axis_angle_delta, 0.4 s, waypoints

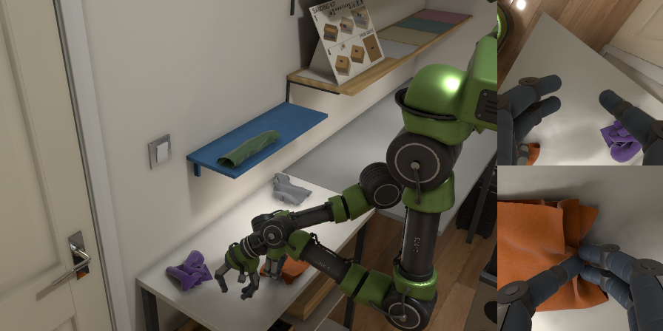R 498 98 16, 0 -3 -100, -11 99 -3, 0, tips 0 -5 142, 12 7 144, -12 7 144. L 470 330 133, 14 9 -99, 81 56 17, 36, tips 0 27 145, 12 -26 147, -12 -26 146. Camera -189 1071 1093, 55 -67 -50, -76 -64 1

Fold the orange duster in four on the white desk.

right position: 0.0 -0.3 0.7; thumb: 0.0 0.2 -0.1; index: 0.0 -0.2 -0.1; middle: 0.0 -0.1 -0.1
left gripper: 3.6; thumb: 0.0 0.0 0.0; index: 0.0 -0.1 0.0; middle: 0.0 -0.1 0.0
